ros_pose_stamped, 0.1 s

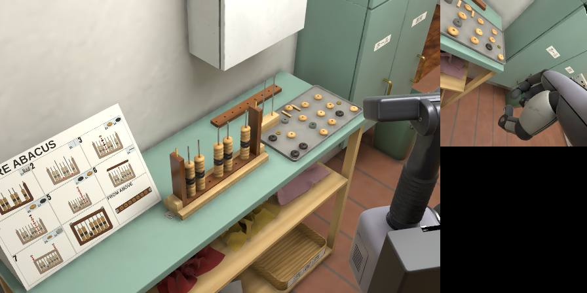R 480 -239 132, 8 0 -100, 100 0 8, 6, tips 14 26 90, 15 53 92, 5 37 62, -8 34 55. Base. Camera -587 499 1086, 74 -13 -66, -17 -99 0
pose: {position: {x: 0.4795, y: -0.2389, z: 0.1324}, orientation: {x: 0.706, y: 0.707, z: 0.027, w: 0.027}}
gripper: {position: 0.0060}
thumb: {thumb_x: 0.0143, thumb_y: 0.0262, thumb_z: 0.0902}
index: {index_x: 0.0147, index_y: 0.0529, index_z: 0.0917}
middle: {middle_x: 0.0054, middle_y: 0.0367, middle_z: 0.0624}
ring: {ring_x: -0.0083, ring_y: 0.0337, ring_z: 0.0555}
base: {forward: 0.0000, left: 0.0000, turn_left: 0.000}

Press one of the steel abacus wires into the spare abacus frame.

pose: {position: {x: 0.4800, y: -0.2389, z: 0.1388}, orientation: {x: 0.706, y: 0.707, z: 0.027, w: 0.027}}
gripper: {position: 0.0057}
thumb: {thumb_x: 0.0144, thumb_y: 0.0261, thumb_z: 0.0902}
index: {index_x: 0.0143, index_y: 0.0525, index_z: 0.0918}
middle: {middle_x: 0.0054, middle_y: 0.0367, middle_z: 0.0625}
ring: {ring_x: -0.0081, ring_y: 0.0337, ring_z: 0.0562}
